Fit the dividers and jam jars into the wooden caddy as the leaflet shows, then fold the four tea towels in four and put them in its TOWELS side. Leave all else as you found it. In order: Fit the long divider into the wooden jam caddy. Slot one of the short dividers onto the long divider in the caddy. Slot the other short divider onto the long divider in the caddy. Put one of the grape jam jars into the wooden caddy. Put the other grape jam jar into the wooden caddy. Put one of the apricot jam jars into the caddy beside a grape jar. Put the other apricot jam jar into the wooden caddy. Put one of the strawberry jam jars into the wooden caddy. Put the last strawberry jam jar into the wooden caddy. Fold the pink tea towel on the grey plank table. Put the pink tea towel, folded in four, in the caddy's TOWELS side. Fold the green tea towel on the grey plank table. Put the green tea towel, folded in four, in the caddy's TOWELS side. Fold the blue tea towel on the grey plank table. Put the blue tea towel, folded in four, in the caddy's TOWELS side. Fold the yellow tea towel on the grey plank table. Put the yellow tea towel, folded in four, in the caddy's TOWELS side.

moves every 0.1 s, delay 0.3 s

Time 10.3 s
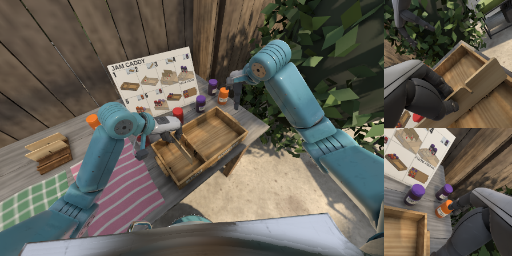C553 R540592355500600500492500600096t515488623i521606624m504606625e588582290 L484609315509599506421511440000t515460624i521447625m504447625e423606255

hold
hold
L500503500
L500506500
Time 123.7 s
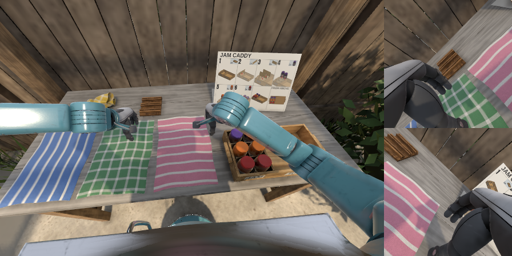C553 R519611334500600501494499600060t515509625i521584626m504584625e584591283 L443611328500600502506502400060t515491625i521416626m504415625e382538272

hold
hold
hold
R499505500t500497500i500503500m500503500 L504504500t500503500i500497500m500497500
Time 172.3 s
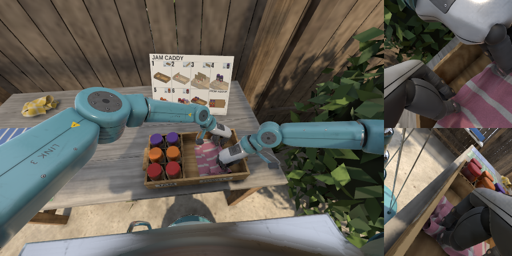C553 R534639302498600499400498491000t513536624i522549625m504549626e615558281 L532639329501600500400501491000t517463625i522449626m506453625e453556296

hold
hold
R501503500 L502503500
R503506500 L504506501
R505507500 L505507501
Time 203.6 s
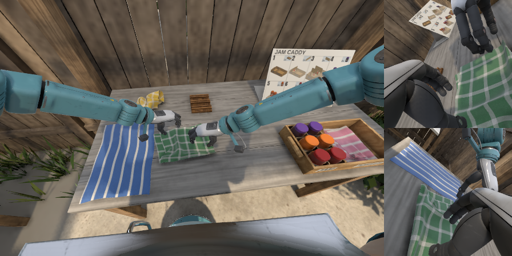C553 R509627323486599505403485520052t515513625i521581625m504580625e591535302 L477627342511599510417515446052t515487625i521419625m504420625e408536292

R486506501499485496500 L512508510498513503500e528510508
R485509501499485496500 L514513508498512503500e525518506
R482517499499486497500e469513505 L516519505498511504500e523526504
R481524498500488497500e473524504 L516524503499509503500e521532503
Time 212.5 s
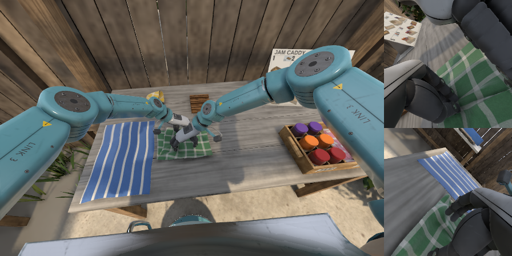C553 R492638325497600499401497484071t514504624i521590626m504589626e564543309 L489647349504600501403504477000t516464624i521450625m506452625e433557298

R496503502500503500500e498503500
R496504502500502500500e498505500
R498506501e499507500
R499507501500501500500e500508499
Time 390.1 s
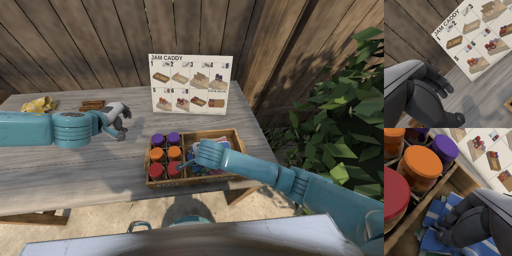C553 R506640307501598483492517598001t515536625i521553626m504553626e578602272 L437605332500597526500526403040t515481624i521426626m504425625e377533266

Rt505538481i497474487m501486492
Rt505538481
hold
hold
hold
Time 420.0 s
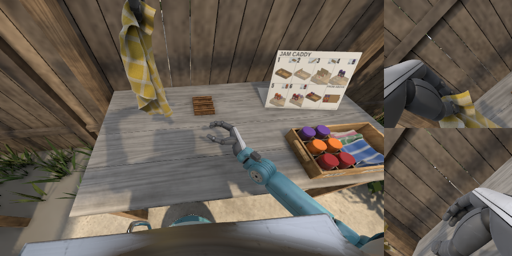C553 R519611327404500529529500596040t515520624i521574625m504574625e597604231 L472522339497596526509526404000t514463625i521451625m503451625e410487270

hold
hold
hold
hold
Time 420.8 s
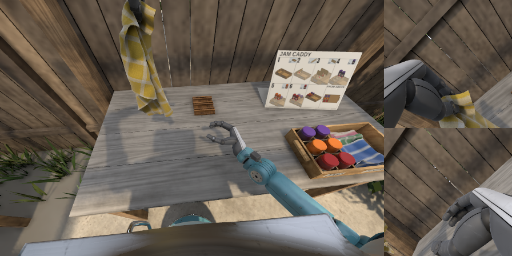C553 R519611327404500529529500596040t515520624i521574625m504574625e597604231 L472522339497596526509526404000t514463625i521451625m503451625e410487270

hold
hold
hold
R500499500t500501500 L500500500499501500500
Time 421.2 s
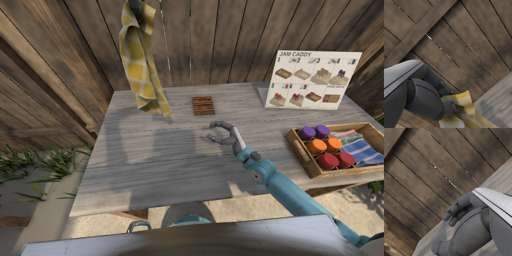C553 R519611327404500529529500596040t515520624i521574625m504574625e597605231 L472522339497596526509526404000t514463625i521451625m503451625e410487270

R499497501t500502500 L500500500499503500500
R499495502t501510499i500494500m500497500 L500500500500505500500
R498492503500499500500t500501500i500500501m501500500 L501500500501509500500
R498489503500498500500t501510498i500494499m500496499 L501499500500512499500
R497487504500497500500t500496501i500501500m500499500 L501500501500515499500
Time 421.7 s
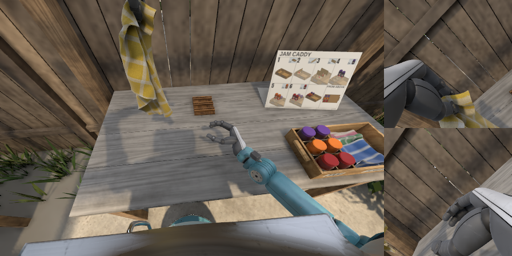C553 R519611327404500529529500596039t515521624i521574625m504574625e597605231 L472522339498597525506525403000t514463625i521451625m503451625e409487270

R497485505500497500500 L501500501500516500500
R497484505500497500500m500501501 L501500501500517500500
R497484505500497500500 L502500500500518500500
R497485505 L502500500500518500500e488511500
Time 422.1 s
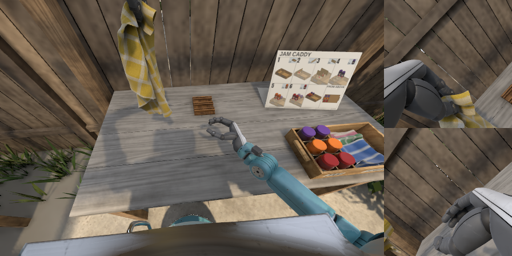C553 R518606329403500526526500597030t516526624i521571625m504571625e598604233 L473522339503597526489526404000t514463625i521451625m503451625e404491270

R496484505500497500500 L502500501500517500500
R497484505500497500500 L501500501500517500500
R497485505500497500500 L501500501500518499500
R497486505500498500500 L502500501500518499500
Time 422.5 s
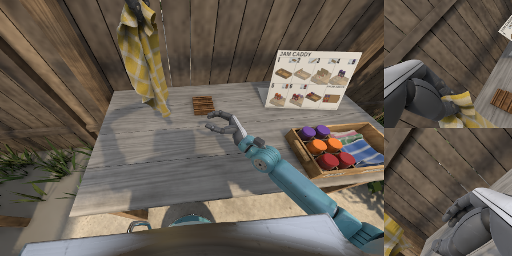C553 R517599331403500523523500597036t515522625i521572625m504572625e600603237 L474522339509597524465526410000t514462625i521451625m503451625e399496271

R497488504500498500500 L502499500500518500500
R499491503 L502500500500518500500
R499495502500499500500 L502500501500517500500
R499497501 L502500501500517500500
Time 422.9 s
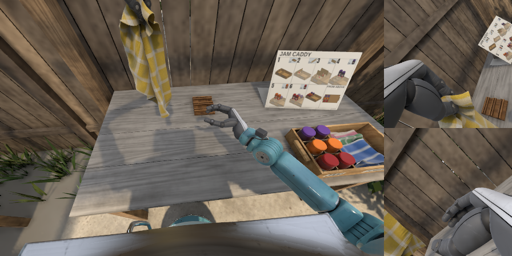C553 R515593332402500519519500598036t515521625i521572625m504572625e601602242 L475522340516596521444526422000t513462625i521451625m503451625e395502272

L502500501500518500500e503511509
L502500501500518500500
L502500501500518500500
L502500500500518500500
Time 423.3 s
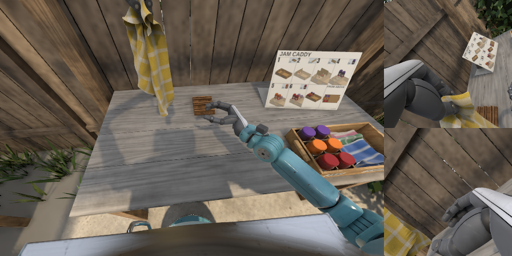C553 R515591333402500518518500598036t515521625i521572625m504572625e602601244 L476522340520597516426526438000t513462625i521451625m503451625e395507276

L502500501500517500500
L502500501500517500500
L503500501500518500500
L502501501500518500500
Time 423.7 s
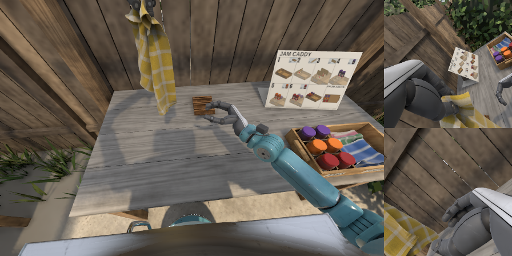C553 R515591333402500518518500598036t515521625i521572625m504572625e602601244 L477522340524596511412526459000t513462625i521451625m503451625e397512281

L502501501500517501500e519501512
L502500501500517501500
L503499500500518500500
L503500501500518500500
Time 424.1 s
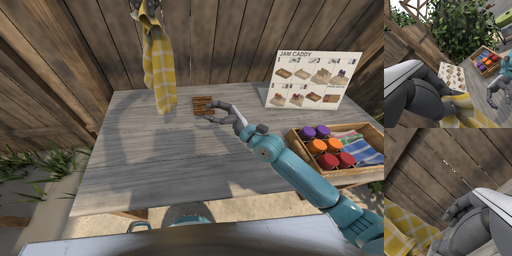C553 R515591333402500518518500598036t515521625i521572625m504572625e602601244 L478522340526596504405526483000t513462624i521451625m502451625e404515286

L502500502500517500500
L502500501500515500500
L502501500500513500500
L502500500501509501500
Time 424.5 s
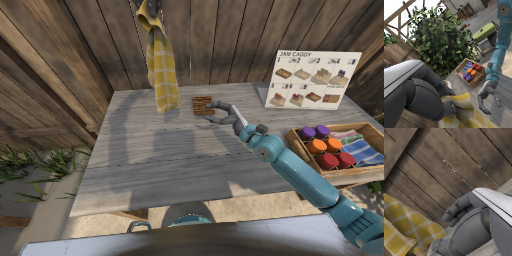C553 R515591333402500518518500598036t515521625i521572625m504572625e602601244 L479522340526596498404526507000t513462624i521451625m502451625e413515291

L501500500501506501500
hold
L500500500500501500500
hold
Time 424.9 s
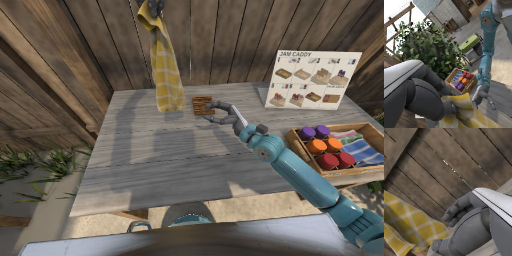C553 R515591333402500518518500598036t515521625i521572625m504572625e602601244 L480522340525597494406526523000t512462624i521451625m502451625e424514294

hold
hold
hold
hold
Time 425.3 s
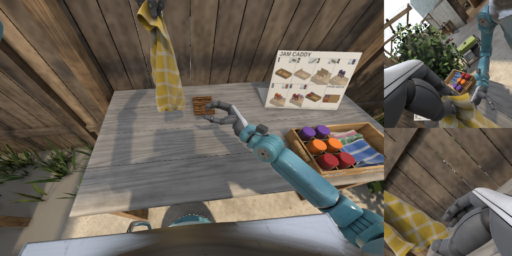C553 R515591333402500518518500598036t515521625i521572625m504572625e602601244 L480522340525597493407526525000t512462624i521451625m502451625e425514294

hold
hold
hold
hold
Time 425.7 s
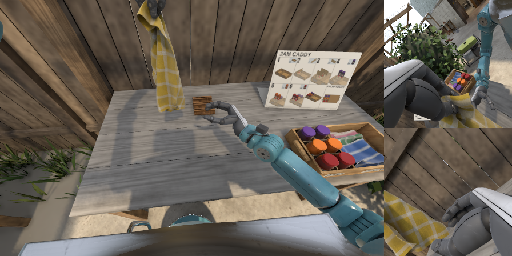C553 R515591333402500518518500598036t515521625i521572625m504572625e602601244 L480522340525597493407526525000t512462624i521451625m502451625e425514294

hold
hold
hold
hold
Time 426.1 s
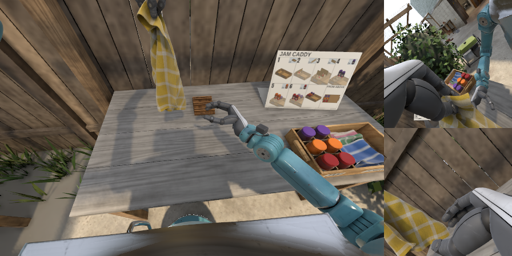C553 R515591333402500518518500598036t515521625i521572625m504572625e602601244 L480522340525597493407526525000t512462624i521451625m502451625e425514294

hold
hold
hold
hold
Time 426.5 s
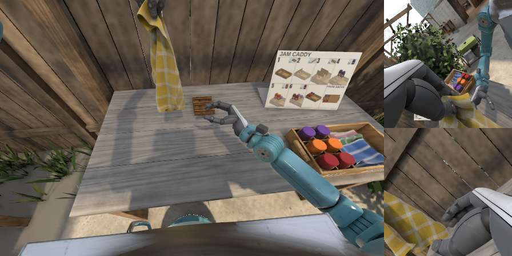C553 R515591333402500518518500598036t515521625i521572625m504572625e602601244 L480522340525597493407526525000t512462624i521451625m502451625e425514294

hold
hold
hold
hold
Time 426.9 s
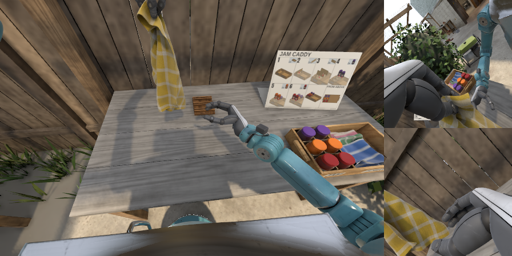C553 R515591333402500518518500598036t515521625i521572625m504572625e602601244 L480522340525597493407526525000t512462624i521451625m502451625e425514294

hold
hold
hold
hold
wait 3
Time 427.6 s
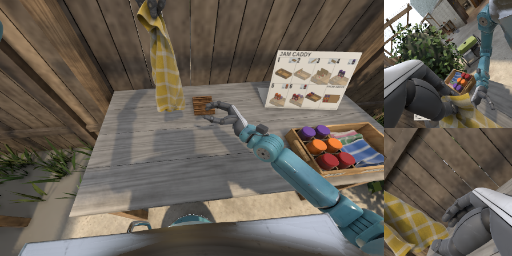C553 R515591333402500518518500598036t515521625i521572625m504572625e602601244 L480522340525597493407526525000t512462624i521451625m502451625e425514294

hold
R496499500t500503500i500497500m500497500
R490497501t500508498m500498499
R482495502500499500500t500503500i500498500m500498500
R476493503t500506499i500497500m500498500
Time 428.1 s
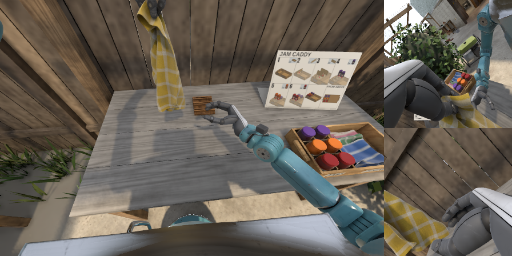C553 R515591333402500518518500598036t515521625i521572625m504572625e602601244 L480522340525597493407526525000t512462624i521451625m502451625e425514294

R470493503t500498500i500499500m500499500
R467492504500499500500t500498500
R465493504i500501500
R466494504
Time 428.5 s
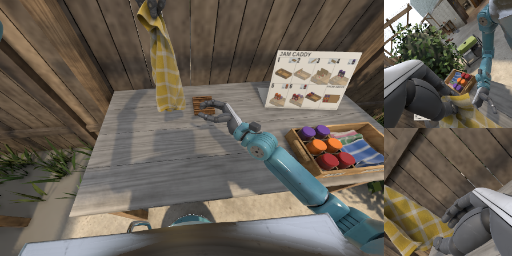C553 R508590334401500517517500599028t515526624i521569625m504570625e595605246 L480522340525597493407526525000t512462624i521451625m502451625e425514294

R469496504
R474498504
R481499503
R487500502
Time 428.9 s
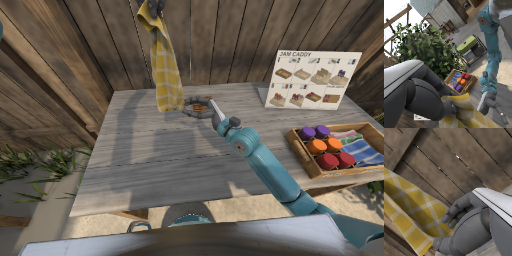C553 R494587335401500516516500599029t515525624i521569625m504569625e580610249 L480522340525597493407526525000t512462624i521451625m502451625e425514294

R493500501
hold
hold
hold
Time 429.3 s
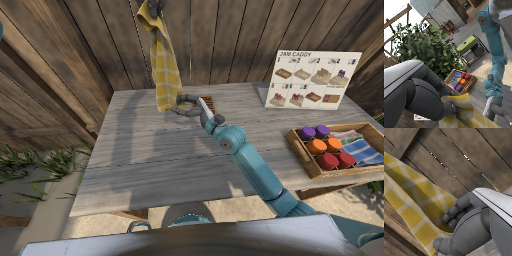C553 R486586337401500516516500599029t515525624i521569625m504569625e570612251 L480522340525597493407526525000t512462624i521451625m502451625e425514294

hold
Rt500504500i500495500m500496500
hold
Ri500495500m500496500
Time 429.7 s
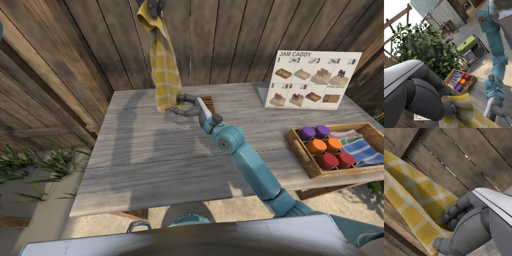C553 R485586337401500516516500599029t515525624i521569625m504569625e569612251 L480522340525597493407526525000t512462624i521451625m502451625e425514294

Rt500503500i500495500m500496500
Rt500503500i500495500m500496500
Rt500503500i500495500m500496500
Rt500503500i500495500m500496500
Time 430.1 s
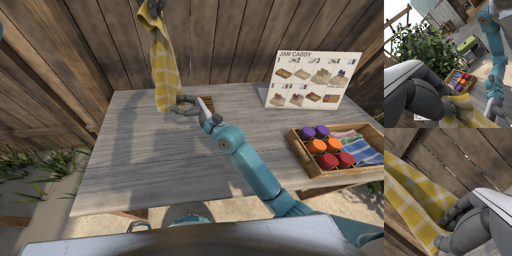C553 R485586337401500516516500599021t515528624i521564625m504565625e569612251 L480522340525597493407526525000t512462624i521451625m502451625e425514294

Rt500503500i500495500m500496500
Rt500503500i500495500m500495500
Rt500503500i500494500m500495500
Rt500504500i500494500m500495500
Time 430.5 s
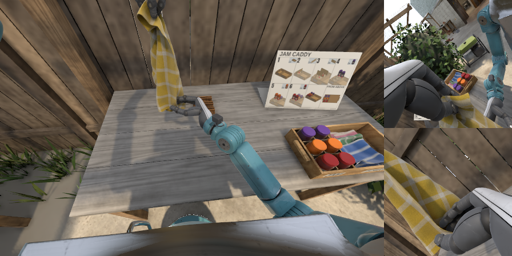C553 R485586337401500516516500599013t516532624i521558626m504560625e569612251 L480522340525597493407526525000t512462624i521451625m502451625e425514294

Ri500494499m500495500
Rt499504500i500494498m500495500
Rt499504500m500495500
Rt500505500i500496499m500495500
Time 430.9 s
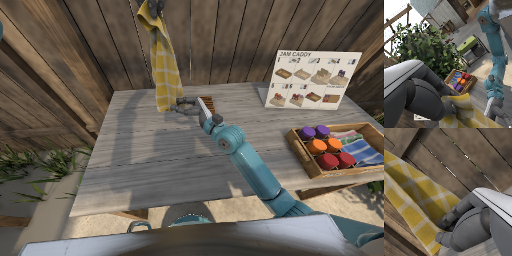C553 R485586337401500516516500599003t516536624i521552626m504554625e569612251 L480522340525597493407526525000t512462624i521451625m502451625e425514294

Rt500502500i500499500m500499500
Rt501514495i499491496m500495497
Rt503528489i497482492m501490495
Rt504537482i496476488m501487493
